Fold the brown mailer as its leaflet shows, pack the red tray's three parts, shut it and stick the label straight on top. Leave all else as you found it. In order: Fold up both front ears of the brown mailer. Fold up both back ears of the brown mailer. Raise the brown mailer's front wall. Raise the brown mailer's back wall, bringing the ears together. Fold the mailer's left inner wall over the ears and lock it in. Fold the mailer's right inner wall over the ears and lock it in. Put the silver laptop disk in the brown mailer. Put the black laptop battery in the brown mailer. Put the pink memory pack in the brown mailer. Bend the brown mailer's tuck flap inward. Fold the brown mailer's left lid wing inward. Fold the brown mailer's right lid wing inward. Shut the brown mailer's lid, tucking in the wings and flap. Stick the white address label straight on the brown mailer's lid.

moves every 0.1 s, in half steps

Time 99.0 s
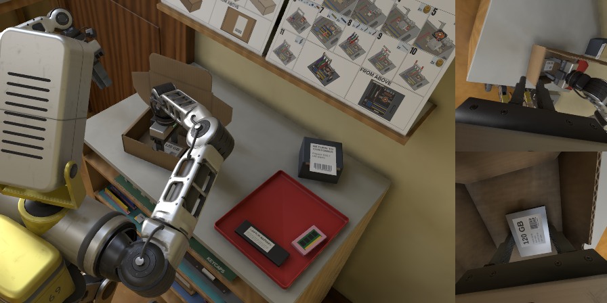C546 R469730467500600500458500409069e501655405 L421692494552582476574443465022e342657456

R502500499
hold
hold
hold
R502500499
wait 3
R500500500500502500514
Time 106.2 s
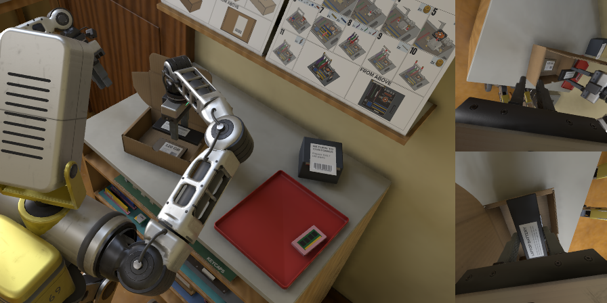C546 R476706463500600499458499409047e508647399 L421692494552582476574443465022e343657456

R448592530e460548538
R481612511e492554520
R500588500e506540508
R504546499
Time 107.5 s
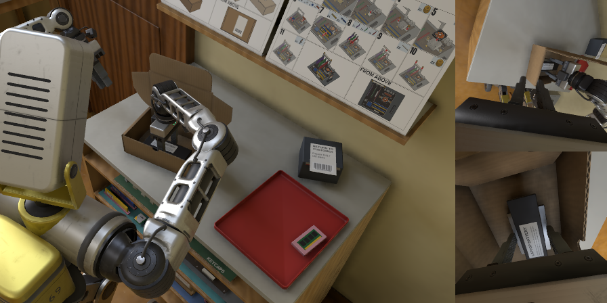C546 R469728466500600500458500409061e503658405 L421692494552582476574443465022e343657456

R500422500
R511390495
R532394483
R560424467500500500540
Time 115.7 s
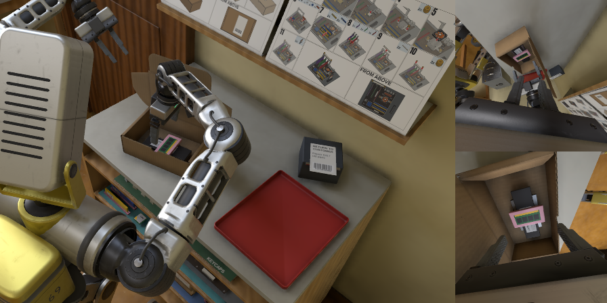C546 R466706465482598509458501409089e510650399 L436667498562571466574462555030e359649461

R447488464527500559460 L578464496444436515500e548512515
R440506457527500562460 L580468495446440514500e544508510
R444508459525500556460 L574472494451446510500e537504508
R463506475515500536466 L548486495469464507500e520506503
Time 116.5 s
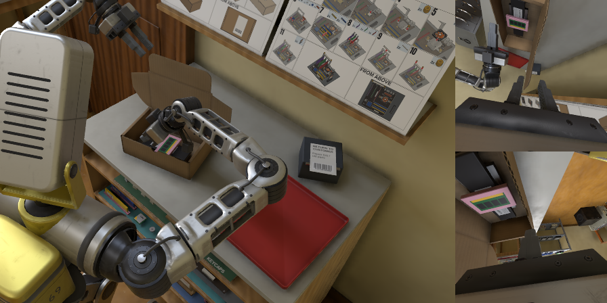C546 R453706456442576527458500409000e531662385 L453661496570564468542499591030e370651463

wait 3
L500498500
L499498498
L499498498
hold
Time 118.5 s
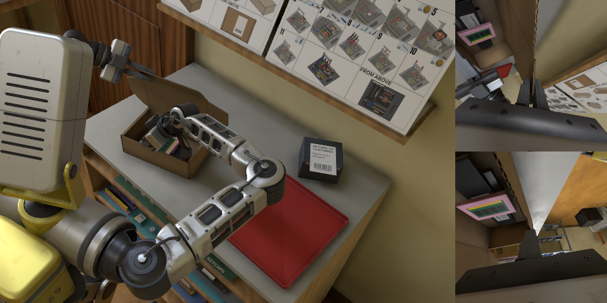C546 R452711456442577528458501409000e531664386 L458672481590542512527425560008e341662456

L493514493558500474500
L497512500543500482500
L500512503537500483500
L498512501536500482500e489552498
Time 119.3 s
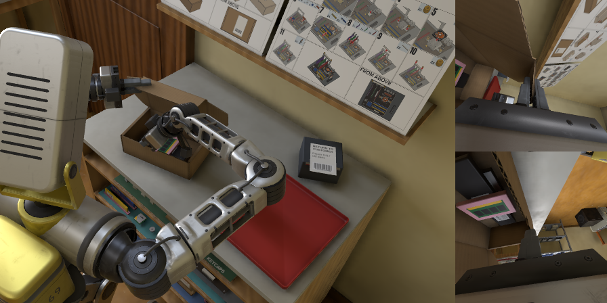C546 R452711456442577528458501409000e531664386 L457676479597501525501400502007e333682452

L502510506533500484500
L502510506535498483500
L503512508542498480500
L504514509550500477500
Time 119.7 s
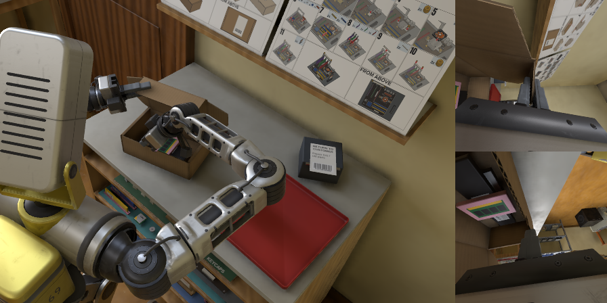C546 R452711456442577528458501409000e531664386 L457678479596482523488404475008e336700449

L504516509552500473500
L502512510541498478513
L504502512503498498500
L505492514466498514500
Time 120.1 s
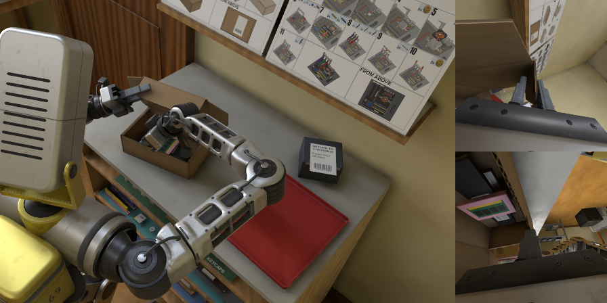C546 R452711456442577528458501409000e531664386 L458680480593467516478414453021e342715444

L504488512452498522500
L504490512450500523509
L502492510456500521500
L501494509459498519500e487410519
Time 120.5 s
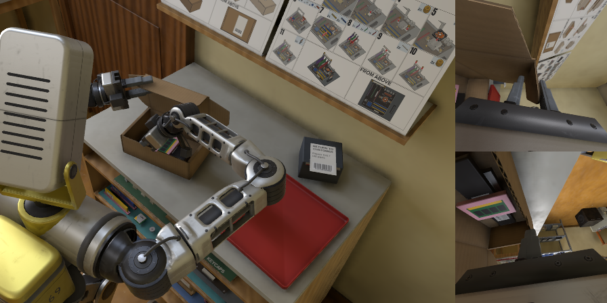C546 R452711456442577528457501410000e531664386 L459677482596489524493401485030e336692452

L501496509461498518500e492418513
L500496507461500518500e497420510
L500494507461500518500
Re495506506 L503494508459500519500e507428507
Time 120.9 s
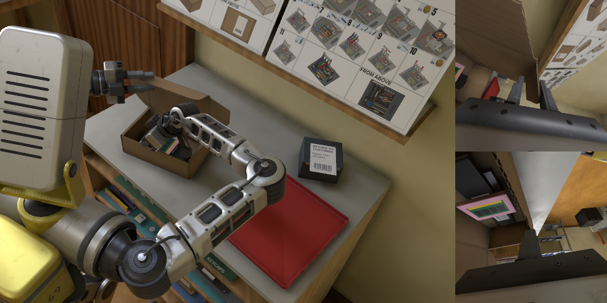C546 R452711456442577528457501410000e531663386 L459676483596510525506401514030e335675454

L502492510459500519500e511442505
L504490509458500520500e520472511
L499488506459502519500
L457482506474502511500
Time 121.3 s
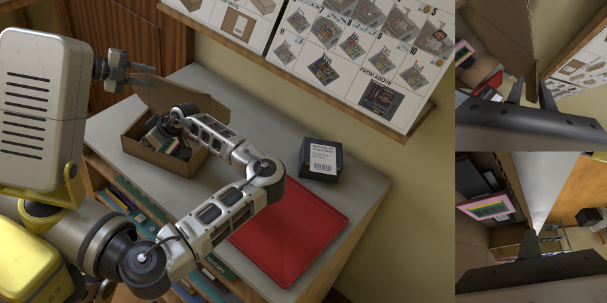C546 R452711456442577528457501410000e531663386 L459673484593530519520412543030e339668456

L410472512487500506470
L412484545481500521500
L443502582466502539500
L476522591459504546500
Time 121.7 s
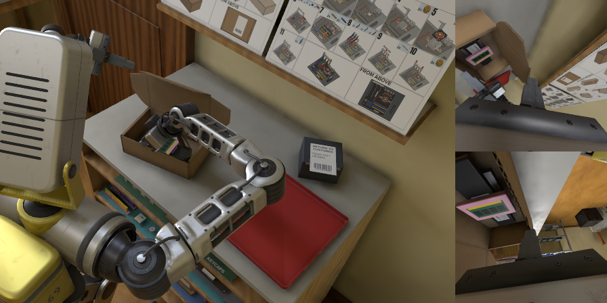C546 R452711456442577528457501410000e531663386 L443670493587548512534424556000e335667454

L497542578460504548500
L511558568462504547500
L509584547465502544500e603480535
L497616524466502541500e581500524
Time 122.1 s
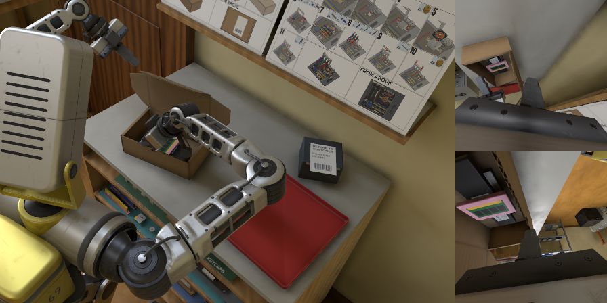C546 R452711456442577528457501410000e531663386 L443682507566574491556458571000e357661463

L484600499478500531500
L479552473496498512500
L479514456515498497500
L484504446522498489500
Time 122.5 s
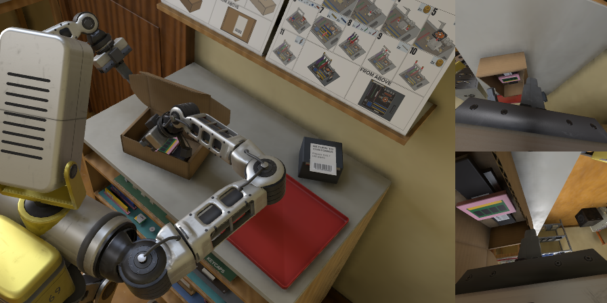C546 R452711456442577528457501409000e531663386 L440695503557581486560471574000e354664463

L497504441522500489500
L513502439517500490500
L531500444
L543498453497500500500
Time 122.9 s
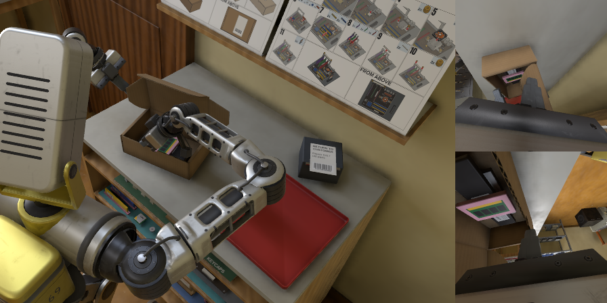C546 R452711456442577528457501409000e531663386 L441695489563578499557455569000e343665458

L551498464492500503500
L553500475e540484516
L520502493496502501500
L467502516
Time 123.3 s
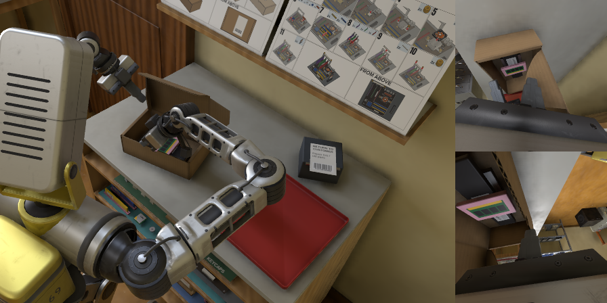C546 R452711456442577528457501410000e531663386 L450695484561579496558459571000e349663461

R498514497 L431502534496500501500
R500498497497498500500 L426502537495500503500
R531482485502496499500 L444506500491498504500
R577466467507494495500 L466512445485494503500
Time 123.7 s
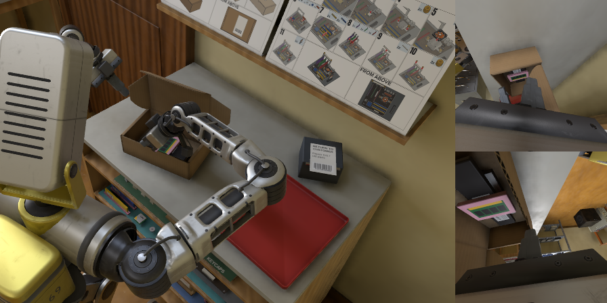C546 R455710455442577527459501409000e532663384 L436695489560579492558463573000e341666457

R609462457509492491500e553490419 L489514412482492503500e465500478
R618466459509490491500e548494415 L508516407482490503500
R622472468509488491500e537502425 L530520418481490504500
R625478476509488491500e528508436 L555522429481490504500
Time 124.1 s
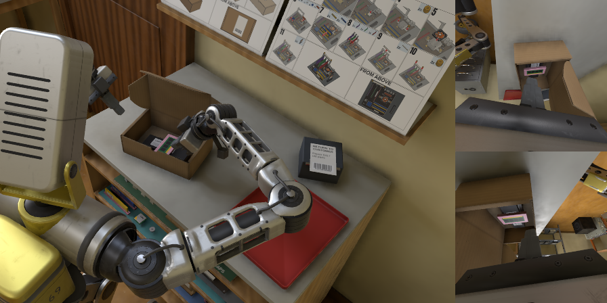C546 R476703447445578529464509407000e542662366 L436698472560579487554472580000e337666454

R628482483507490490500e521508446 L573520441481492504500
R628482490507490490500e514508458 L580520446482492503500
R623482511509490491500e504500488 L579520449482490503500
R615482539509490491500e493498525 L579518449482490503500
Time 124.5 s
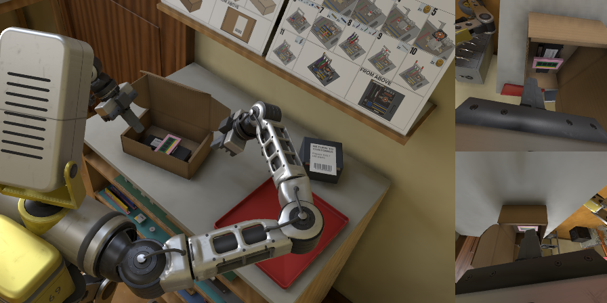C546 R503699444448580529472517405000e546664358 L451703459558579480549485586000e349664461

R597480564507490490500e480496558 L576518451482492503500
R577482581507490490500e466492587 L573518454484492502500
R551488572505492494500e462490578 L556514465486492500500
R526494543e473494546 L531506481
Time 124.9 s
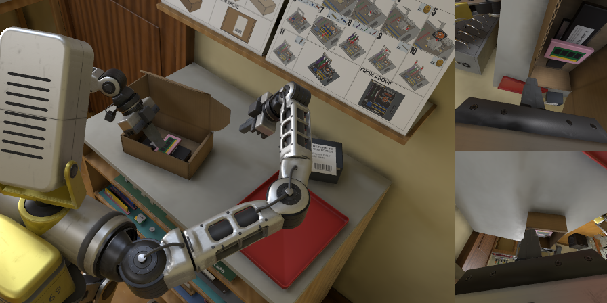C546 R524694459450581530482524405000e540662372 L468707448558577474542499591000e364663465

R507496517503500498500
R501500504 L502498499
hold
hold
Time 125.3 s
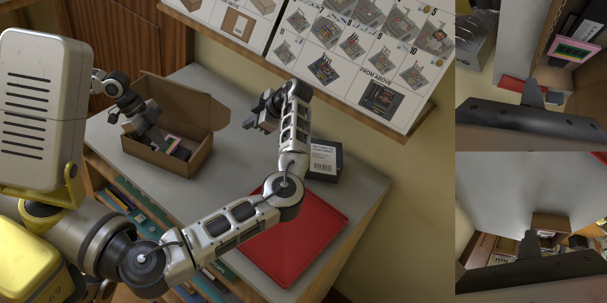C546 R525694461451581531482525405000e538662374 L470707447559577473542499591000e365663465

hold
R497500534502500499500 L498518501
R492500565503500498500 L498534501
R462504561503500498500 L500538503500500503500
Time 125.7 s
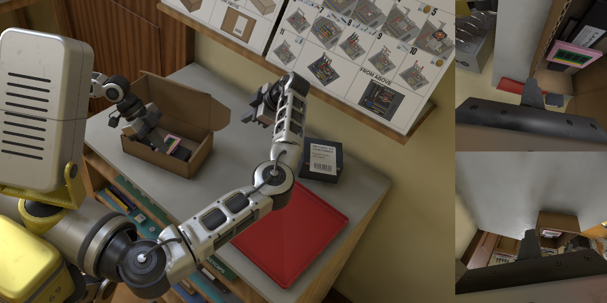C546 R523694469452581532482527405000e534662381 L469711447558577473542500591000e365664466

R441504534505500497500 L503532500
R452502497509500496500 L505524497
R473504468513502494500
R477506453519502492500
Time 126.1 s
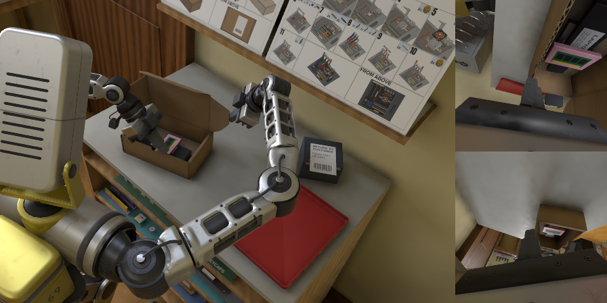C546 R514695467456581539483535408000e537662377 L470712448559576474542499591000e365665466

R465506454523500491500
R452506463521500492500
R441504475514500495500
R435502492
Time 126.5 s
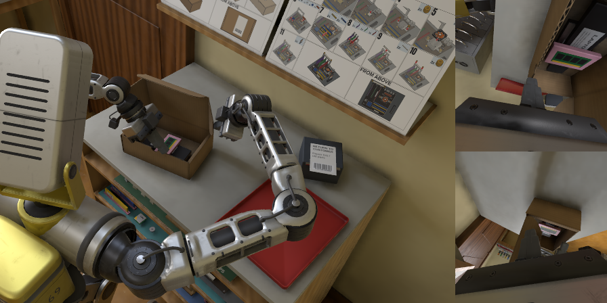C546 R503696460460577550484548414000e543663364 L470712448559576474542499591000e365665466

R437500505497498502500 L504524495
R442500519493500505500e482486537
R457500523493500505500e481484535
R504500502
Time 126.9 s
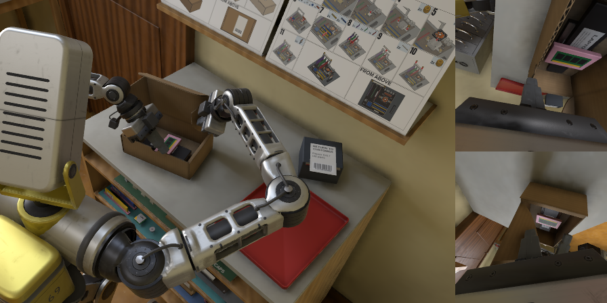C546 R493695463459578547484544412000e540660370 L470712448559576474542499591000e365665466

R553500478 L504520495
R575502467497500502500 L500508497
R568502472494498502540 L491490501498502501500
R545494495496498501540 L452474522502502499500
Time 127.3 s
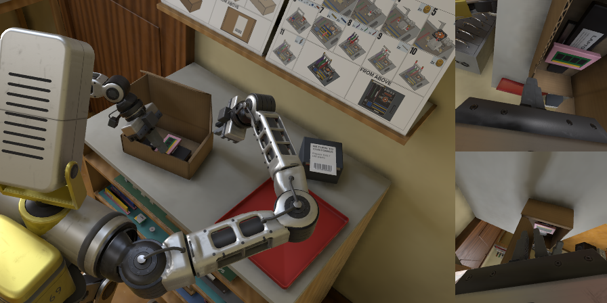C546 R507695457457579545484542411028e544662363 L468710448558577473542500591000e365665466

R524486520498500501540 L410462546509504499500
R510484532500500500540 L391464560517508496500
R510486535500500500535 L391468564522512497500e404502460
R511484534 L395472574525512497500e417504458
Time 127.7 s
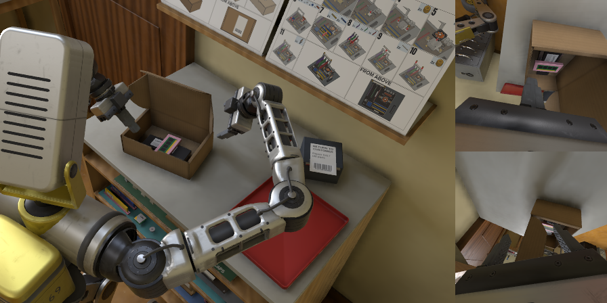C546 R510692464457579544484541410087e541662368 L445702461559578480547487587000e344666459

R511486529498502501500 L401476582525512497500e430504459
R507492520 L407478590524512495500
L422476597525512497540
L463472607525512497540
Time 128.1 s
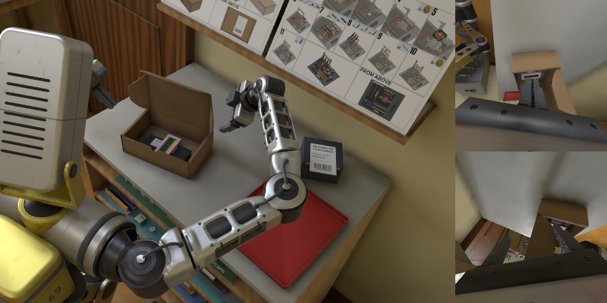C546 R511690467457579544483541410087e539661373 L428698479560579488553472580003e332667452

L512468614525512497540
L559468593519508496540
L584472563513504498540
L566482534507502500515e564480528
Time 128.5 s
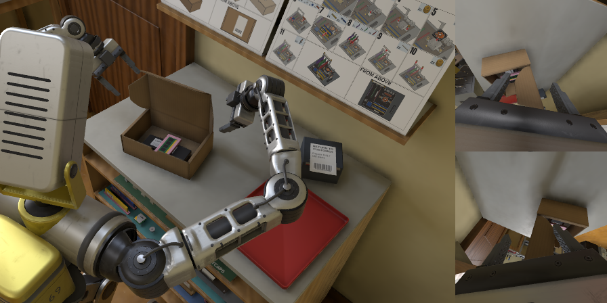C546 R511690467457579544483541410087e539661372 L439691499561579495558460571087e346665460

L532492514
hold
hold
R500500500 L504500499
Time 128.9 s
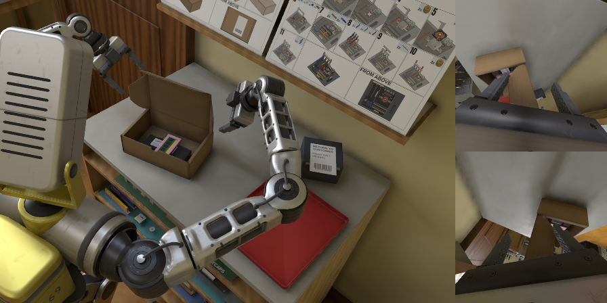C546 R511690467457579544483541410087e539661372 L441690500561579496558459571087e350663461

hold
R498500501 L503500498
R486500505 L517500490
R471500508 L531500481
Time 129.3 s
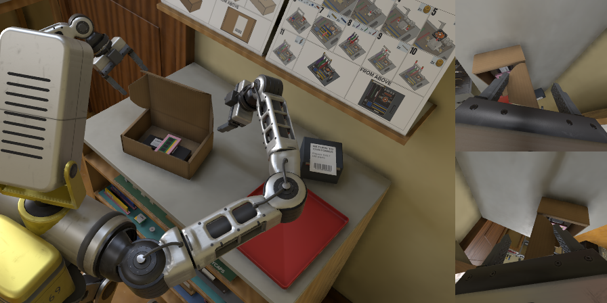C546 R509690468457579544483541410087e539661373 L443690498561579496558459571087e351663461

R463500504502500499500 L530500474502502499500
R460502496505500497500 L521500471505500497500
R459502494507500495500 L520500469508500497500
R463500499508500497500 L524500471508500497500
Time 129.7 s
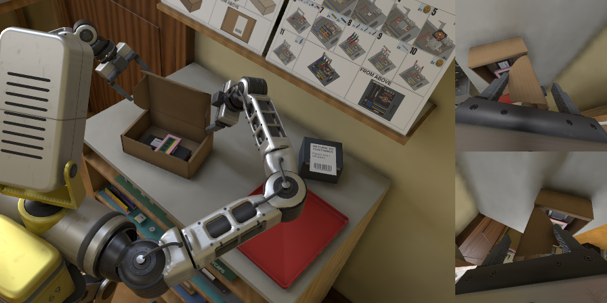C546 R500690468459578547484544412087e539660373 L448690492563578499557455569087e351663461

R471498504512500496500 L522498479510500493500
R480494502517502493500 L515494487516498491500
R488490496526504489500e512488469 L505490489525496487500
R494488492534504486500 L498490490532496483500
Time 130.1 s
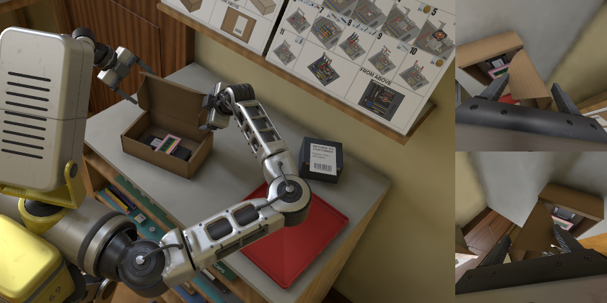C546 R497689468464574557485556418087e540658369 L451689489567574508553444564087e348663460

R496490488537504486500 L492490489535496480500e448506475
R496490488534504489500 L493490490532496483500
R497492492521502492500 L497492492519498489500
L498496497508500494500
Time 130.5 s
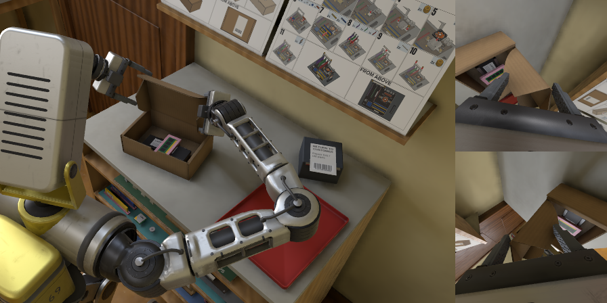C546 R496687465472561574490574434087e544658361 L450687487575561525544425550087e339664456

R500500500503500500500 L500500500
hold
hold
hold
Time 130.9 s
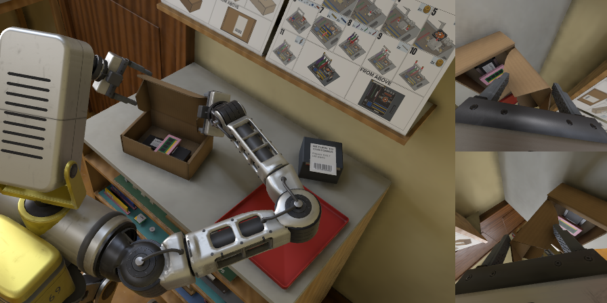C546 R496687465471561574489575435087e544658360 L450687487576560525543425550087e339664456

R497506492511500495500 L496506491511500495500
R492512481522500489500 L492512481522500489500
R489518474530500486500 L487520475530500486500
R486524473533500484500 L488524472533500484500
